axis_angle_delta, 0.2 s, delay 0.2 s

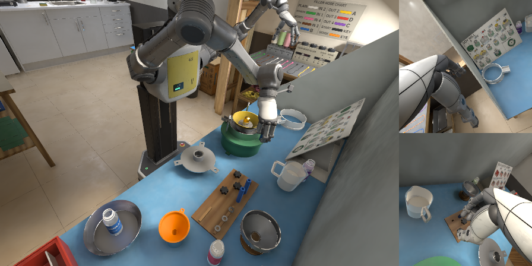R 646 -56 990, 2 1 -100, 56 -83 1, 31, tips 15 27 134, 25 74 135, 7 75 135, -11 43 71. L 386 555 1196, 0 0 -100, -100 0 0, 104, tips 9 10 133, 25 -112 135, 7 -113 135, -11 -113 131. Base. Camera 812 -668 1464, -48 59 -65, 74 67 7

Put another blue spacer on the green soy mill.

right position: 2.7 -8.1 -4.7; rotation: 0.01 0.06 1.00 13.1; thumb: 0.0 0.0 -0.1; index: 0.0 0.0 0.0; middle: 0.0 0.0 0.0; ring: 0.0 0.0 0.0
left position: 0.0 0.0 0.0; rotation: 1.00 0.03 0.07 0.1
base: 0.0 0.0 0.0
